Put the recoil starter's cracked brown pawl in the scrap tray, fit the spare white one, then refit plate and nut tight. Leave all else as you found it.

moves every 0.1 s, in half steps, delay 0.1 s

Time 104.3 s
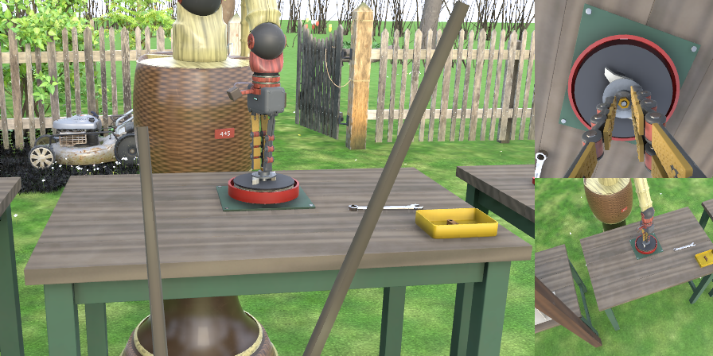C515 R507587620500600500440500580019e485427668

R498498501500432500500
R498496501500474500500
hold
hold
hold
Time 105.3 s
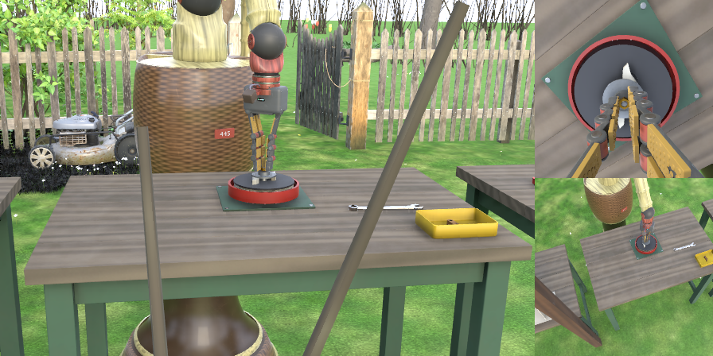C515 R507587620499600500408499539011e485427668

R499498503500550500500
R499498503500592500500
R499498503500612500500
R499498503500616500500
R499498503500616500500
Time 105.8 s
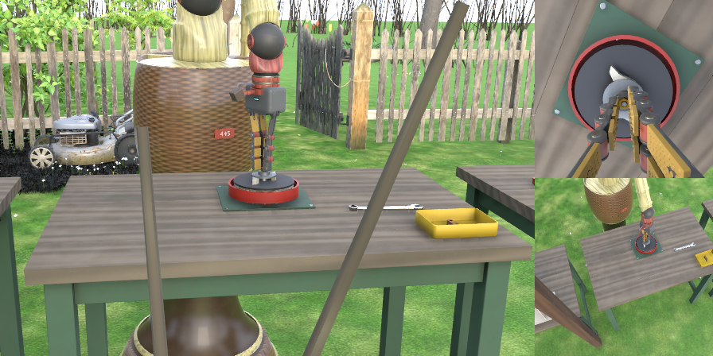C515 R507587620500600500444500583011e485427668

R499498503500616500500
R499498503500616500500
R499498503500616500500
R501498502500616500500
R501498502501616502500
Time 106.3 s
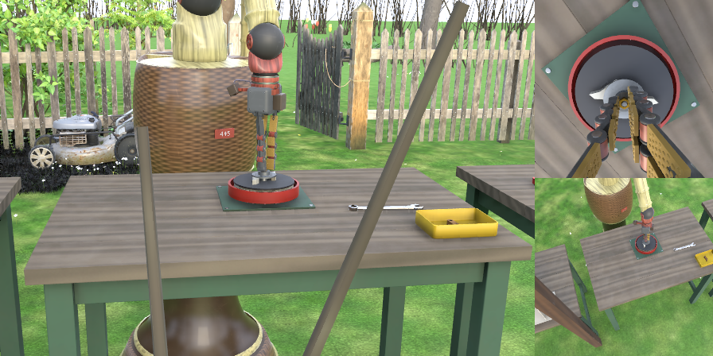C515 R507587620500600500547500588011e485427668

R501498502500616500500
R501498502500616500500
R501498502498616501500
R501498502498616501500
R501498502500616500500
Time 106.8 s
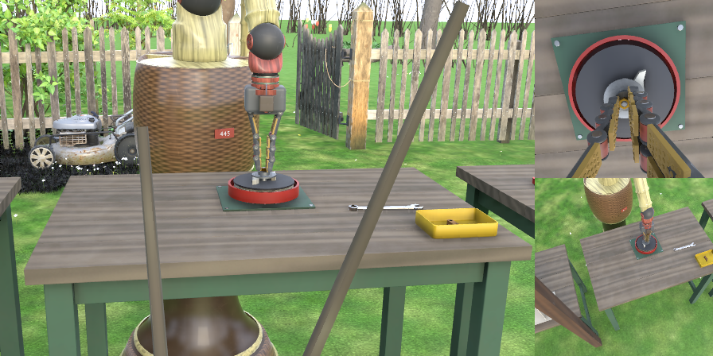C515 R506587620500600500600500499011e485427668

R501498502500616500500
R501498502500618500500
R500498500498618501500
R500498500498616501500
R500498500497616499500
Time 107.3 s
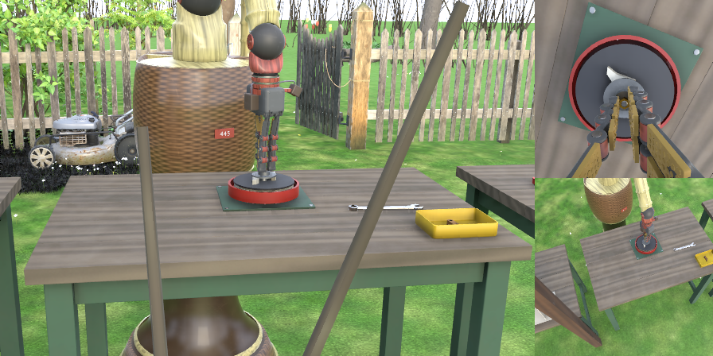C515 R507587620500600500545501411011e485427668

R500498500497616499500
R500498500498616501500
R500498500500616500500
R498498501500608500500
R498498501498568501500
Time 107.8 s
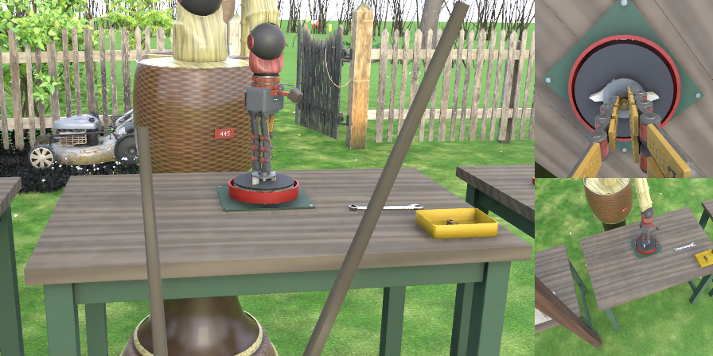C515 R507587620500600500442500419011e485427668

R498498501498524501500
hold
R498498501500500500500
hold
R498498501500500500510
R498498501500500500508
hold
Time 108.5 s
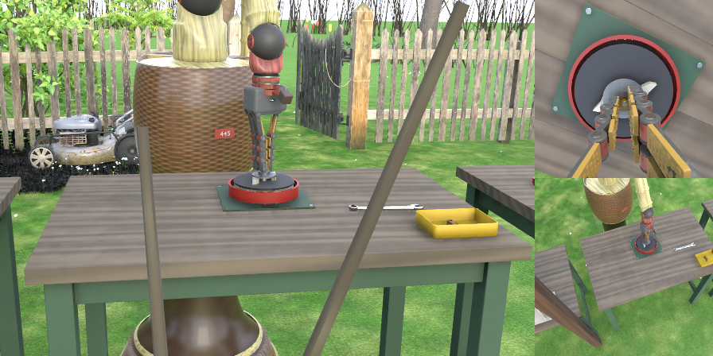C515 R507587620500600500420500440011e485427668

hold
hold
R499496503
R499496503500492500500
R499496503500454500500
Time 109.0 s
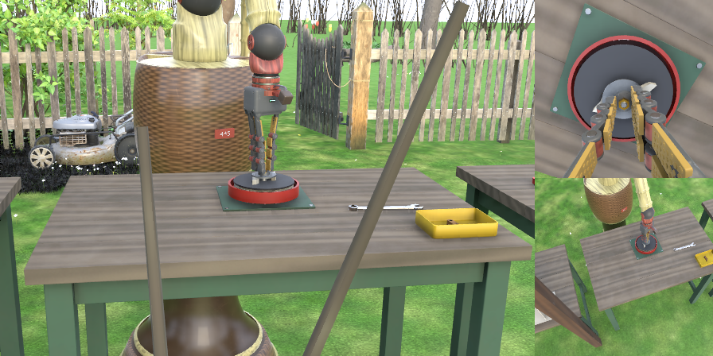C515 R507587620500600500420500440019e485427668

R498496501499412498500
R498496501499392498500
R499496503500388500500
R499498503500388500500
R498498501500388500500
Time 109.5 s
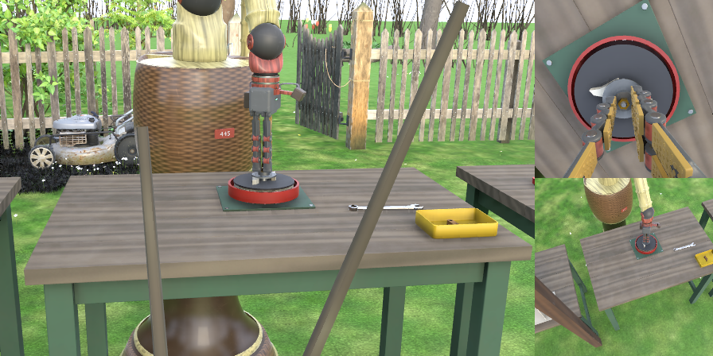C515 R507587620500600500483500401019e485427668

R498498501500390500500
R498496501500390500500
R497496503502388499500
R497496503502388499500
R498498501500388500500
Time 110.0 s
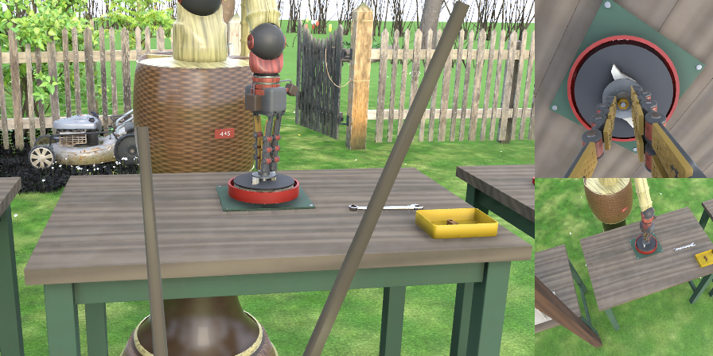C515 R507587620500600500577500436019e485427668

R498498501500388500500
R499498503500388500500
R498496501499390498500
R498496501500390500500
R498496501500388500500
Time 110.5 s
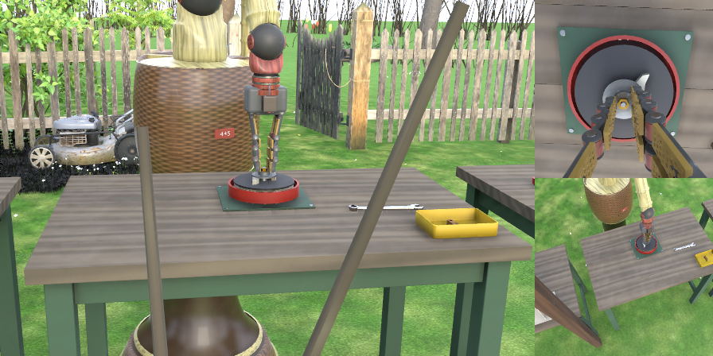C515 R507587620500600500594500535019e485427668

R499498503502388499500
R499498503500388500500
R498498501500388500500
R498496501500396500487
R498496501500436500500
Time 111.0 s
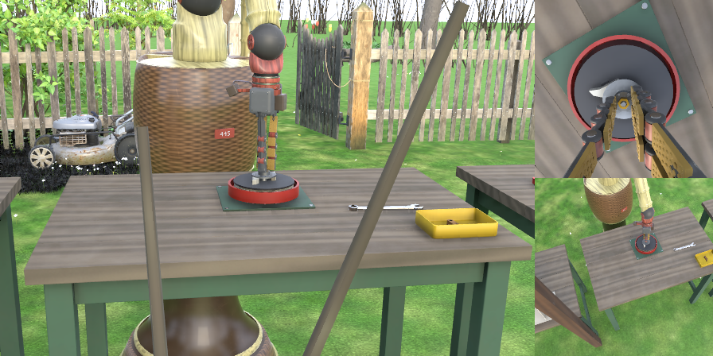C515 R507587620500600500517500599019e485427668

R499496503500478500500
hold
hold
hold
hold
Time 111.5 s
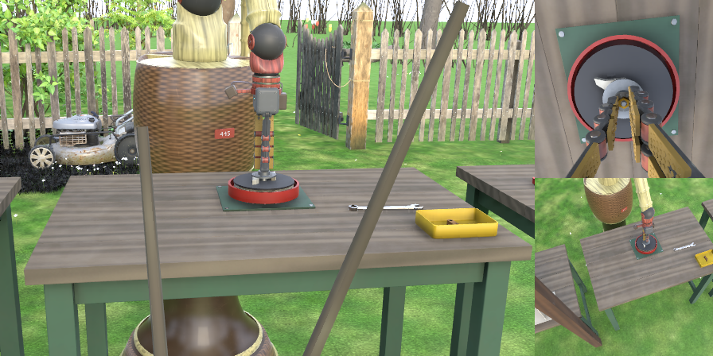C515 R507587620499600500488500599013e485427668

hold
hold
hold
R499498503500506500500
R499498503500546500500
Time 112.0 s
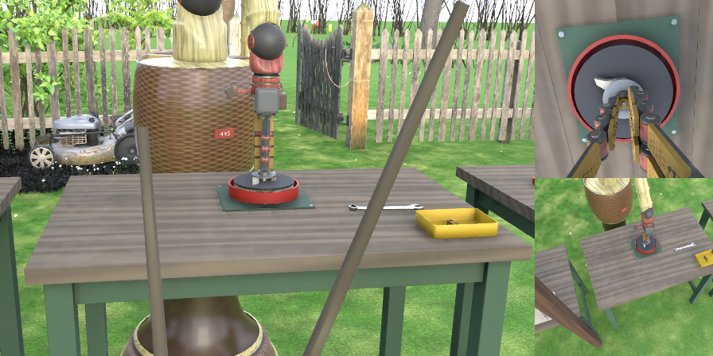C515 R507587620500600500488500599011e485427668

R499498503499590498500
R499498503500610500500
R499498503500614500500
R499498503500614500500
R501498502500614500500
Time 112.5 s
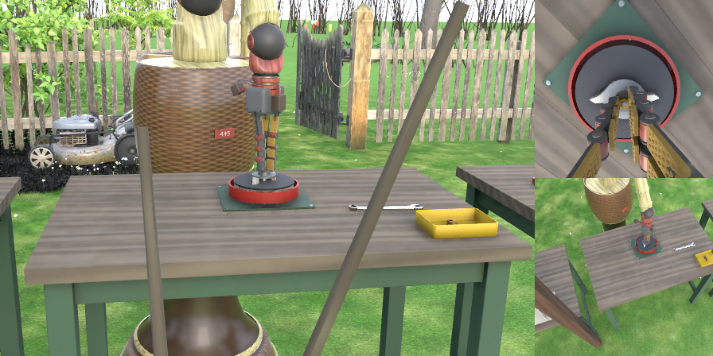C515 R507587620500600500561500580011e485427668

R501498502500614500500
R501498502500614500500
R501498502500614500500
R501498502498614501500
R501498502498614501500
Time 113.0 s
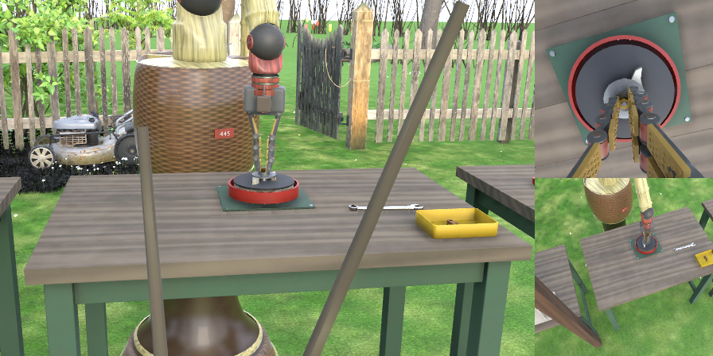C515 R506587620500600500599500485010e485427667

R501498502500614500500
R500498500499614498500
R500498500498614501500
R500498500498614501500
R500498500498614501500
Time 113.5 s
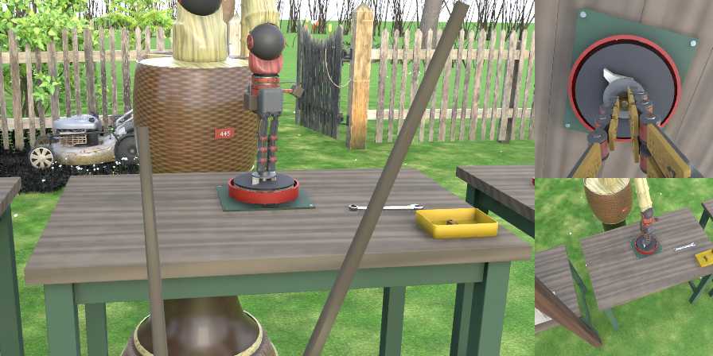C515 R507587620500600500534500406010e485427667

R500498500497614499500
R500498500497606499500
R500498500500568500500
R498498501500526500500
hold
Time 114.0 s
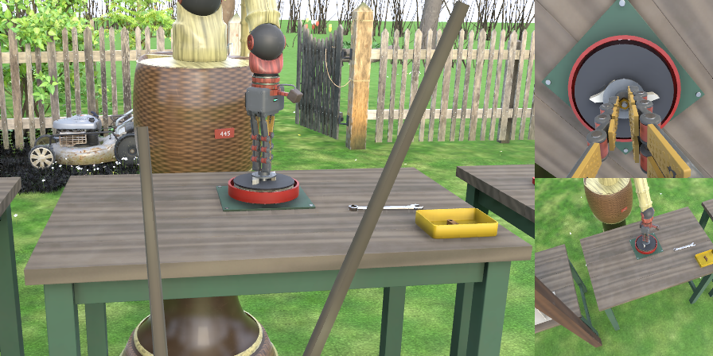C515 R507587620500600500447500415011e485427668

hold
R498498501500502500510
R498498501500502500509
hold
hold
hold
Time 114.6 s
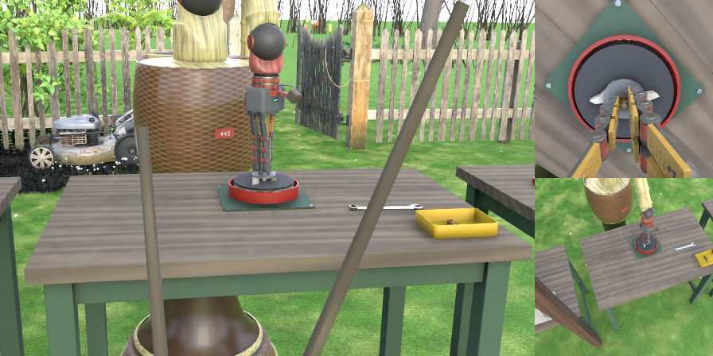C515 R507587620500600500445500417012e485427668

hold
R499496503
R499488503
R499478503
R502462499497492499500
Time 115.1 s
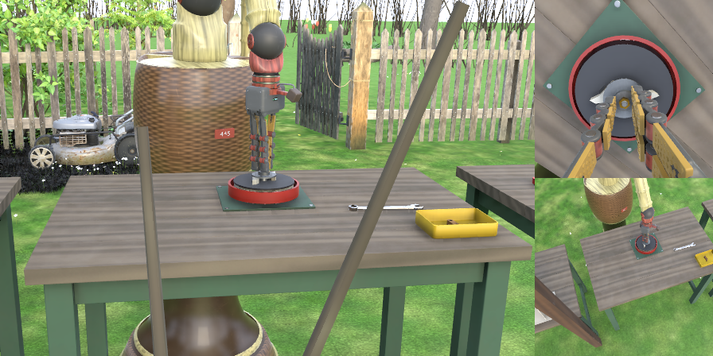C515 R507586620500600500444500417020e485427668

R510454497495480497514
R523458493488456495500
R536470489482432495500
R548482485476416497500
R552490484471406501500
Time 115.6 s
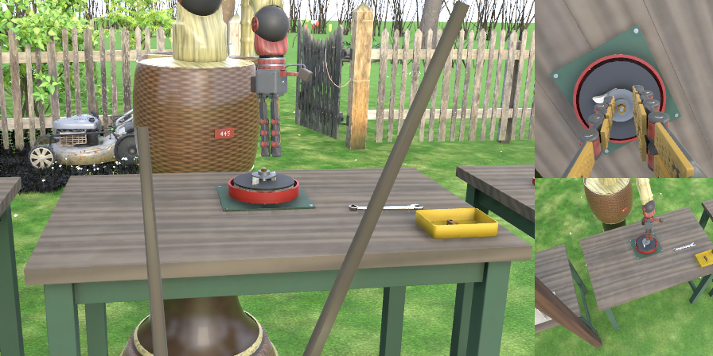C515 R513577617505599490481491402026e484420675

R553496483470402503500
R555496481469402508500
R555502481473402513500
R553506483476402518500
R555512483479400521500
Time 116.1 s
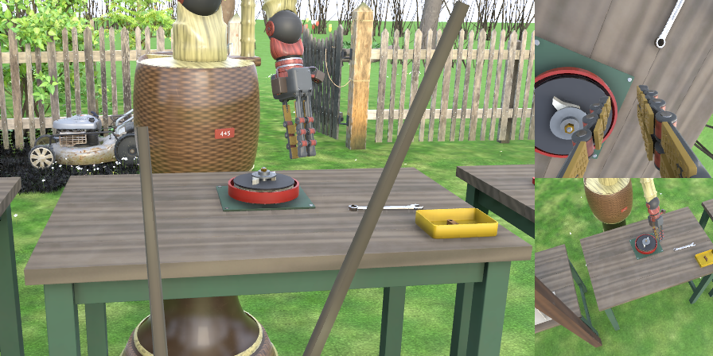C515 R529577613515595473566470431034e489421678

R555514483480400525500
R555514483480402525500
R554514485480402525500
R554516485483402526500
R552520486485402528500
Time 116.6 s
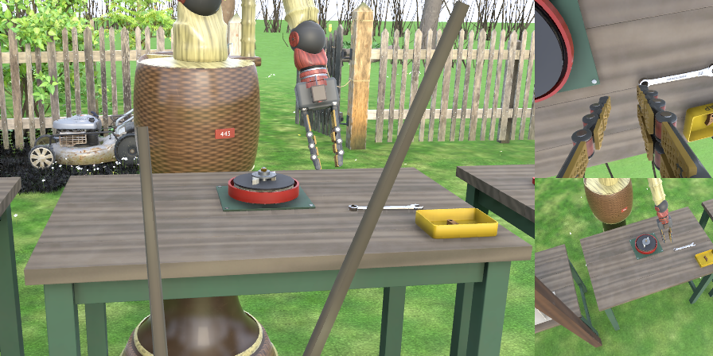C515 R544582608519594472597486518034e498427674

R552524484492402530500
R552528486499402532500
R552532484506402532500
R550534487512404532500
R546532488515408527500
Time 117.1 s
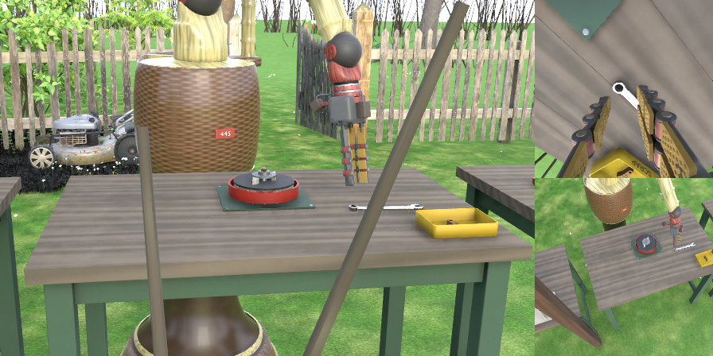C515 R559591604510598486544508589034e509439667

R538528488515418521500
R527520494512440511500
R516510497508462506500
R504500499504482501500
hold
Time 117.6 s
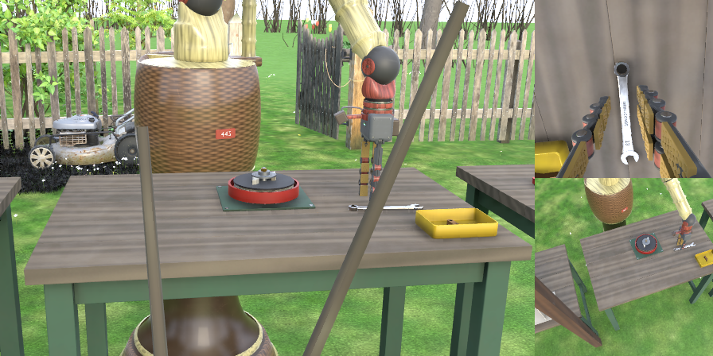C515 R568597601499600500488500599034e518455660

R496496501
hold
hold
hold
hold
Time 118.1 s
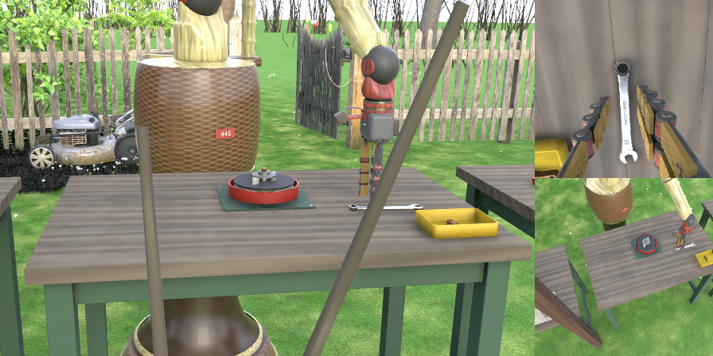C515 R568597601500600501487499599034e518455660

R497496499
hold
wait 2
R497502503500500500492
R497510505
R499518504
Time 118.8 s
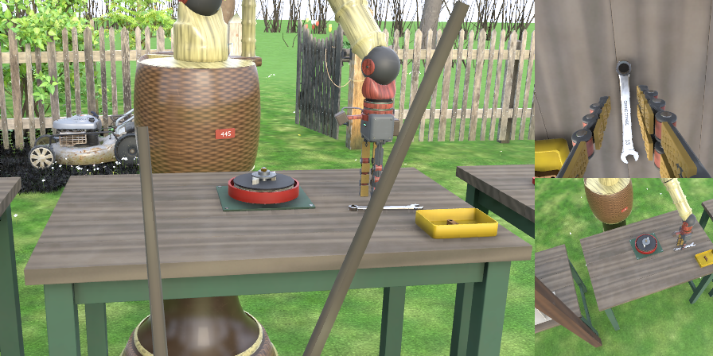C515 R568597601500600501487499599034e518456660

R499522503
R499520503
R497516503
R498506501
R496502501
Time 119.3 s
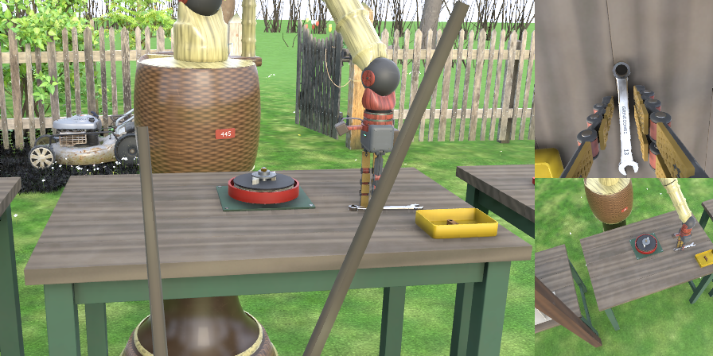C515 R569604602500600501487499599026e520460659

R497502503500498500474
hold
R497502503500500500500
hold
hold
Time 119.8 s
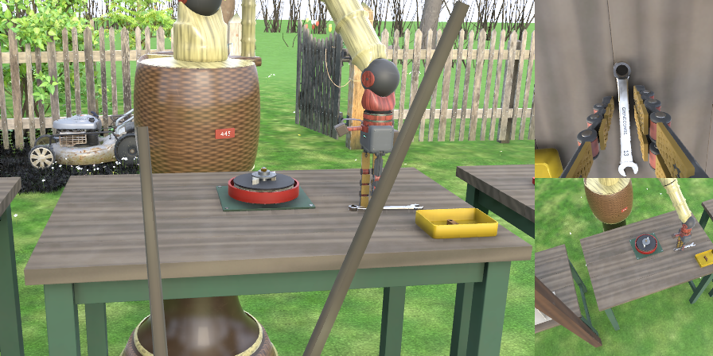C515 R568604602500600500487500599025e520460659

hold
hold
hold
hold
hold
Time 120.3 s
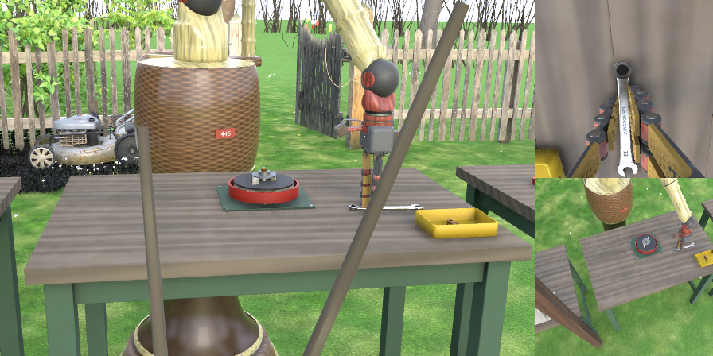C515 R569604601500600500487500599012e520460659

hold
hold
R496494501
R496486501
R496464501
R494442500497498499500
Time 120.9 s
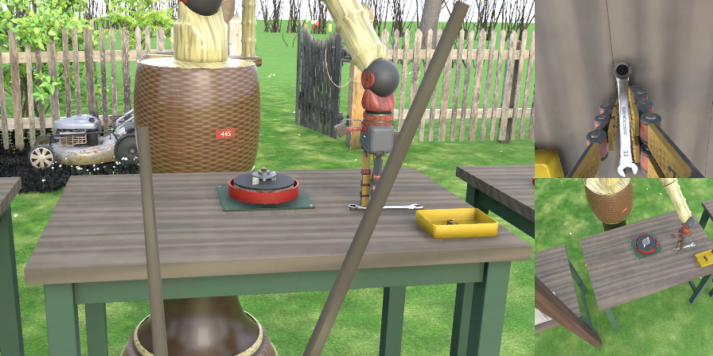C515 R568603602500600500487500599012e520460659

R484426497492492496500
R469426495489484493500
R450432488480474489500
R434442483471464486500
R421448481467456489500
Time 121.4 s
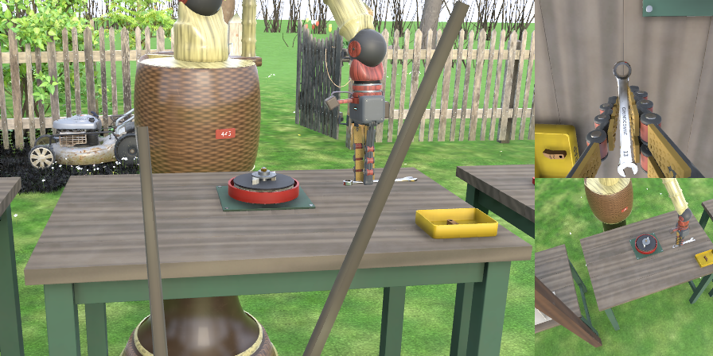C515 R562587600506599491475510596012e512442664

R409456478469450495500
R398468475473444506500
R387478472480440517500
R383490473491438524500
R385500473500440527500
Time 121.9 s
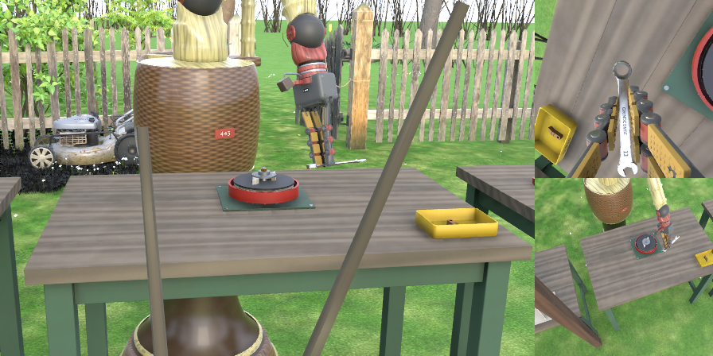C515 R537577593517594471434532568012e494428668

R395514478513444527500
R406524481523450526500
R422530484528456523500
R433528487527464519500
R454520493519474513500
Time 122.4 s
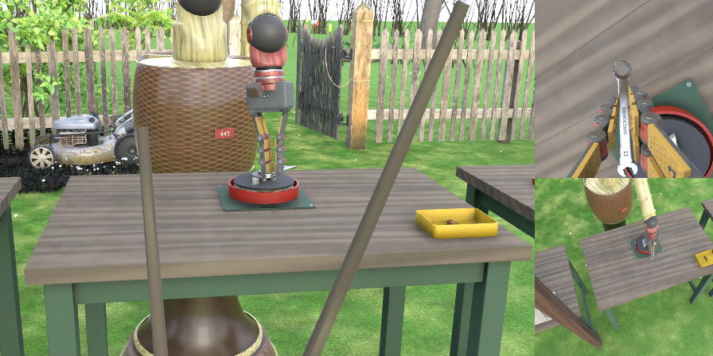C515 R511582587506599490404508528012e483432658

R475512499511486507500
hold
R499498503501498502500
hold
hold
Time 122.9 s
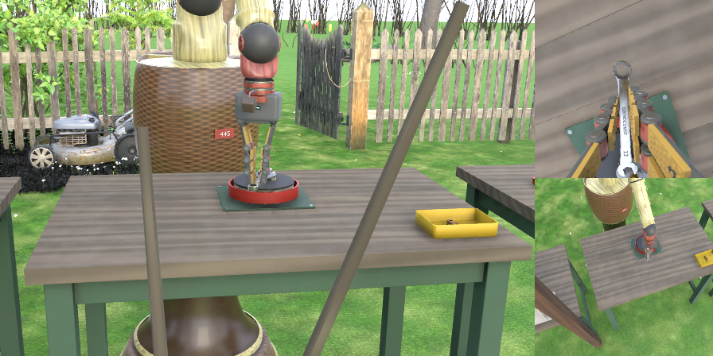C515 R504586586500600500401500516012e482438653

hold
R499496503
hold
R499496504
hold
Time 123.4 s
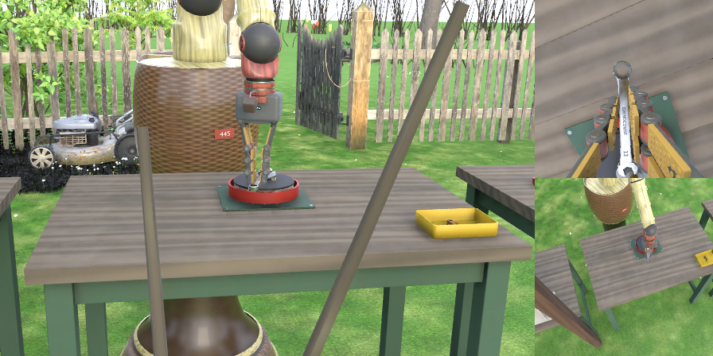C515 R504586586500600500401500516012e482438652

hold
hold
R500498506
R500500513
R498502520500498500500
R496502522
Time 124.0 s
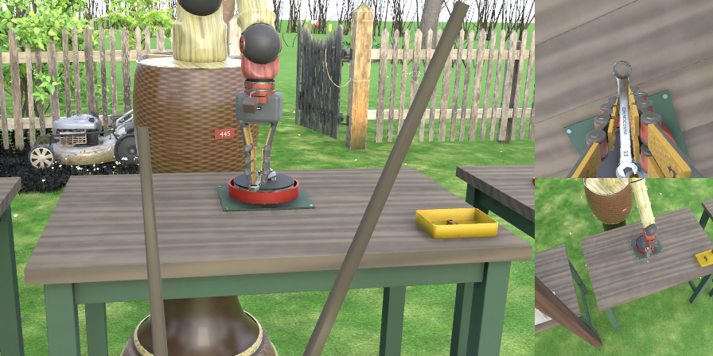C515 R504586587500600500401500516012e482437653

R496502522
R498498520
R498498521
R498500526
R496502528
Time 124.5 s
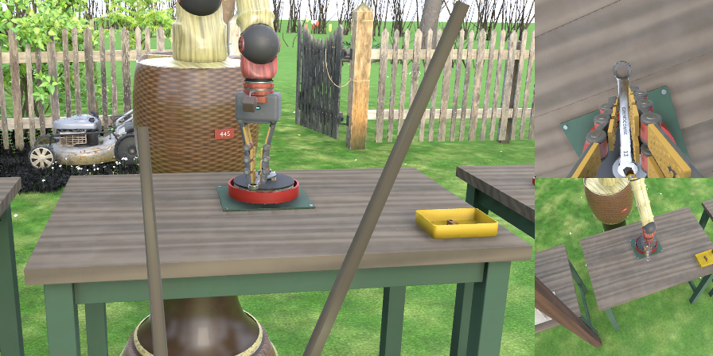C515 R503586590500600498401500515012e482435655

R501494510
hold
R500498506
hold
hold
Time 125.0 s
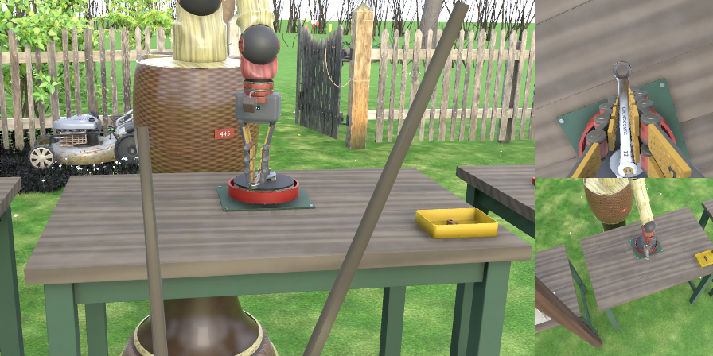C515 R503587593499600500401500515012e482435655

R490496507502510499500
R478496511502524499500
R462496518502540499500
R449496526502554499500
R446498536503562501500
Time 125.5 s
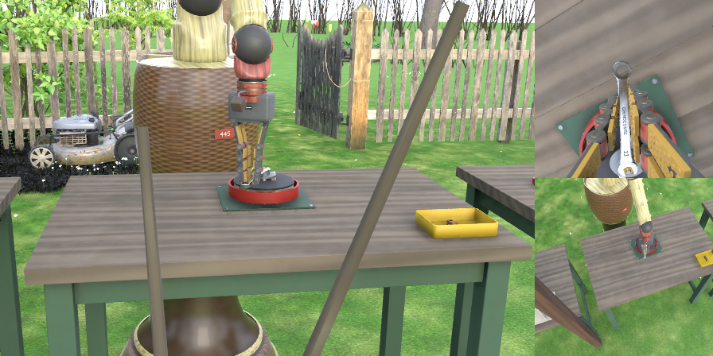C515 R499587594500600499405501531012e479434656

R448498541503564501500
R452498548504562501500
R458498555505562503500
R465498561505562503500
R468498566506562500500
